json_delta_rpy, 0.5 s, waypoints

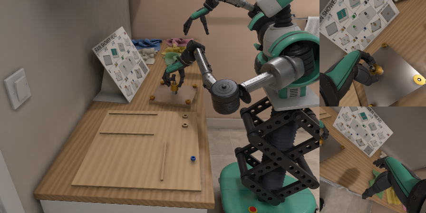R 400 -328 238, 0 0 -100, 100 0 0, 96, tips 15 -12 123, 21 106 124, 4 106 125, -13 107 122, -28 104 102. L 505 -23 69, -1 -1 -100, -95 32 0, 37, tips 17 -23 124, 23 -75 125, 6 -74 125, -10 -40 62, -21 -40 57. Base. Camera 446 1185 625, 10 -87 -49, -100 -10 -3

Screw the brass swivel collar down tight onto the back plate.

{"right": {"position": {"x": 0.0, "y": 0.1, "z": 0.2}}, "left": {"position": {"x": 0.0, "y": -1.3, "z": 0.3}, "rotation": {"roll": 0.2, "pitch": -0.5, "yaw": 36.8}, "grip": 0.18, "thumb": {"thumb_x": -0.6, "thumb_y": -17.4, "thumb_z": -4.4}, "index": {"index_x": -0.4, "index_y": 9.7, "index_z": -1.4}, "middle": {"middle_x": 0.0, "middle_y": 9.2, "middle_z": -1.9}, "ring": {"ring_x": 0.0, "ring_y": 0.1, "ring_z": 1.6}, "little": {"little_x": 0.3, "little_y": 0.0, "little_z": 1.3}}}
